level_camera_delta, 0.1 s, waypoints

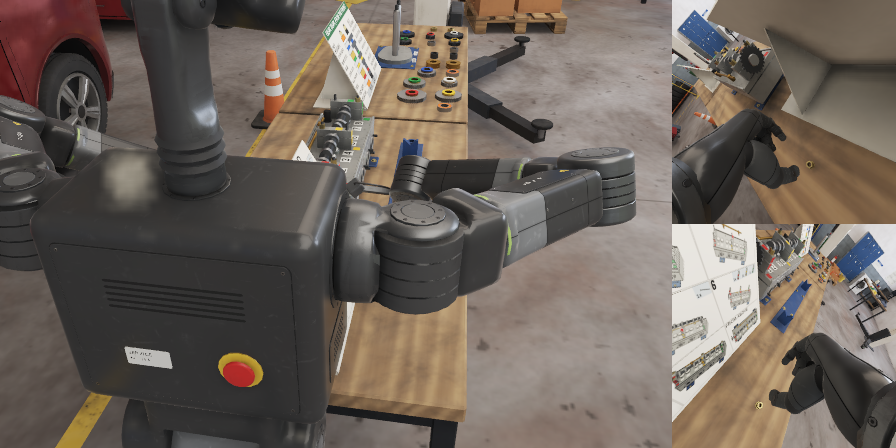R 120 709 1017, 0 100 0, 11 0 99, 28, tips 15 17 124, 15 77 126, 6 43 74, -10 40 66, -21 39 59. L -227 763 1107, 0 100 -1, -64 0 -77, 28, tips 15 -17 125, 15 -77 126, 7 -43 74, -9 -40 66, -22 -39 60. Base. Camera 860, -1 55 84, 100 1 0

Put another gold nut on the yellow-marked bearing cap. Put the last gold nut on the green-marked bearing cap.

R511514496500481501501t500500500i499500500m500500499r500500499l500500498 L499533502500490500499t500500500i500500500m500500499r500500500l500500499 B500500500
